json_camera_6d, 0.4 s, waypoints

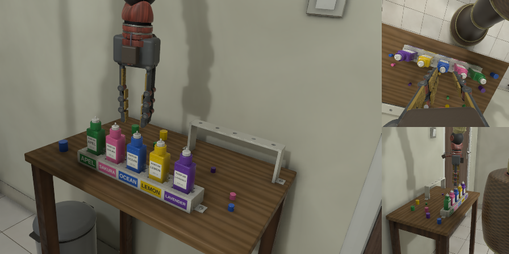R -131 -29 725, -10 92 38, -97 -17 16, 39. Base. Camera 433, 9 -92 -38
{"arm": {"position": [-0.131, -0.029, 0.725], "rotation": [-0.207, 0.356, -0.911, -0.974, -0.167, 0.156], "gripper": 0.039}, "base": [0.000, 0.000, 0.000]}

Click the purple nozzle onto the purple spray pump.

{"arm": {"position": [-0.126, -0.015, 0.725], "rotation": [-0.181, 0.357, -0.916, -0.980, -0.148, 0.136], "gripper": 0.039}, "base": [0.000, -0.001, 0.000]}
